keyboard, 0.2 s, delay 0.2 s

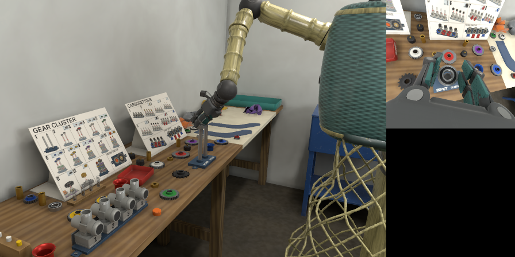R 39 380 1443, -47 72 51, 74 0 68, 46. Base. Camera 601, 1 28 96, 100 -2 0

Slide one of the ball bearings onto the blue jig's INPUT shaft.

> d1 f27 x10
